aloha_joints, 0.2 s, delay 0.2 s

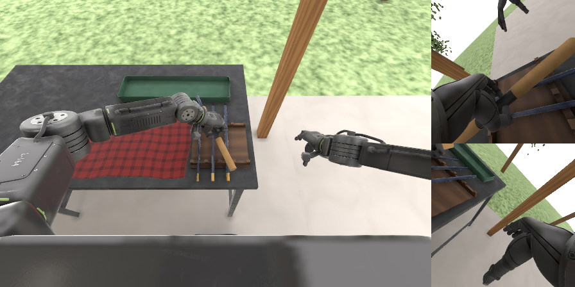R joints 77 77 -115 125 22 -47 81, 425 -297 111, 0 0 -100, 100 1 0, 81, tips 13 -10 103, 18 89 104, 3 90 105, -11 90 102, -24 88 86. L joints 64 28 -91 86 74 -39 -10, 512 0 82, 0 0 -100, -38 93 0, 8, tips 15 -24 90, 15 -52 92, 5 -38 53, -8 -34 48, -18 -34 43. Torso joints 870. Base. Head 0 59. Camera 122 -1 665, 51 0 -86, 0 -100 0
[1.114, 0.481, -1.591, 1.494, 1.285, -0.674, -0.182, 0.10, 0.015, -0.024, 0.090, 0.015, -0.052, 0.092, 0.005, -0.038, 0.053, -0.008, -0.034, 0.048, -0.018, -0.034, 0.043, 1.344, 1.336, -2.004, 2.180, 0.376, -0.828, 1.405, 1.00, 0.013, -0.010, 0.103, 0.018, 0.089, 0.104, 0.003, 0.090, 0.105, -0.011, 0.090, 0.102, -0.024, 0.088, 0.086, 0.870, 0.000, 0.000, 0.000, -0.001, 1.030]

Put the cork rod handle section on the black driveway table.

[1.048, 0.705, -1.529, 1.652, 1.000, -0.674, 0.227, 0.00, 0.014, -0.029, 0.088, 0.016, -0.045, 0.089, 0.005, -0.038, 0.053, -0.008, -0.035, 0.047, -0.018, -0.034, 0.043, 1.344, 1.336, -2.004, 2.180, 0.376, -0.828, 1.405, 1.00, 0.013, -0.010, 0.103, 0.018, 0.089, 0.104, 0.003, 0.090, 0.105, -0.011, 0.090, 0.102, -0.024, 0.088, 0.086, 0.870, 0.000, 0.000, 0.000, 0.000, 1.030]
